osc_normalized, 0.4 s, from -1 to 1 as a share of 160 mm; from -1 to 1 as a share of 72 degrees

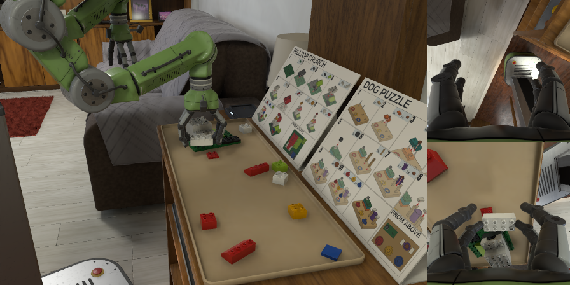R 407 -187 76, 1 0 -100, -89 45 -1, 76, tips 19 -46 146, 18 46 146, -18 38 147, -18 -37 147. L 392 321 190, 0 0 -100, 0 -100 0, 126, tips 18 74 147, 18 -74 147, -18 -74 147, -18 74 147. Base. Camera -147 -1058 523, 52 75 -41, 83 -56 0

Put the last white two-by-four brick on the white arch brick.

[0.335, 0.340, 0.054, -0.004, -0.004, 0.212, -0.20, 0.000, 0.000, 0.000, 0.000, 0.000, 0.000, 0.000, 0.000, 0.000, 0.000, 0.000, 0.000, 0.002, 0.000, -0.001, 0.000, 0.000, 0.000, -1.00, 0.000, 0.000, 0.000, 0.000, 0.000, 0.000, 0.000, 0.000, 0.000, 0.000, 0.000, 0.000, 0.000, 0.000, 0.000]
